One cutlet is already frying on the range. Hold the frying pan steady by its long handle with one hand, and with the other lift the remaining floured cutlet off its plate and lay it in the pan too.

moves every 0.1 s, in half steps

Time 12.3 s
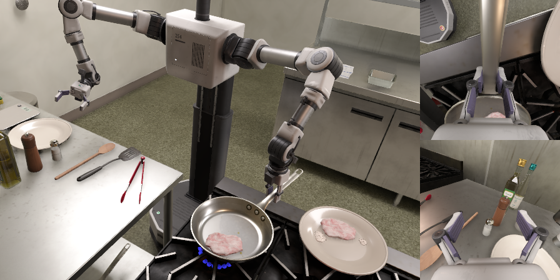C533 R366671563485512402404474512096e358589631 L574702477507600507565500424024e603591517

hold
hold
R505500497500496500500 L494496510501498502500
R513502489499492498500 L486496518501492502500
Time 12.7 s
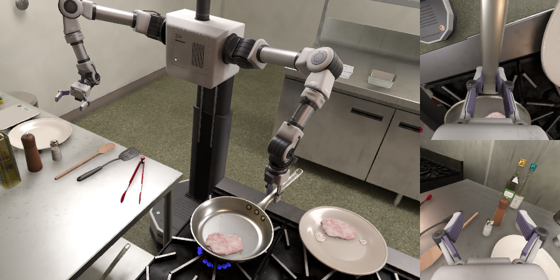C533 R367671563486512402404474511096e358589630 L574702477507600506566500425024e603591517

R521504483501490497500 L477496526500486500500
R524504480501488497496 L473496531502482499500
R528504475501484497500 L464496535501476502500
R533506471503482496494 L456496539501470502500
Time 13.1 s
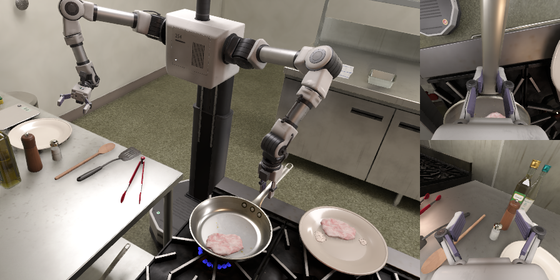C533 R372672557495513401403476502092e361588623 L568702483507599508576500435024e602589517

R540506468503480496500 L448496540501468502500
R543508464503478496497 L443496538501464502500
R545510460505474496500 L440496536501462502500
R547508460505474496500 L436496533499462503500
